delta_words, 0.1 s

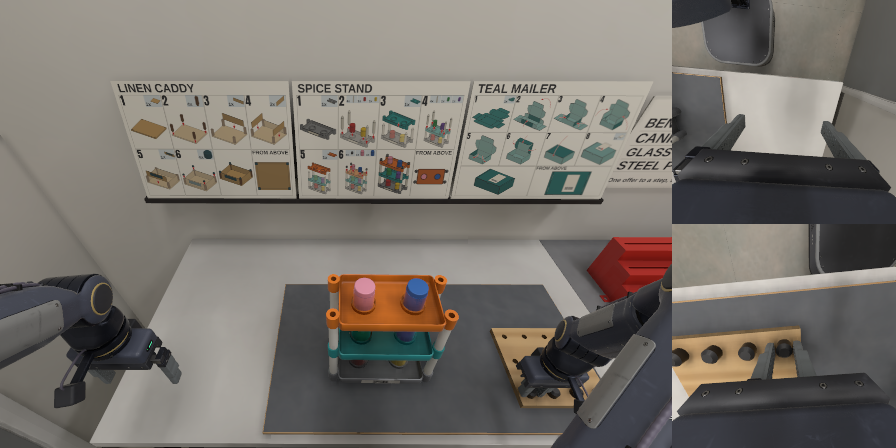R 442 747 284, -1 100 0, -100 -1 0, 26. L -347 570 242, 0 100 0, -100 0 0, 110. Base. Head 0 41. Camera 788, 0 66 75, 100 0 0

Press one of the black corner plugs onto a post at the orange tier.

R right 0 tipaway 0 close 26 L right 0 E499500
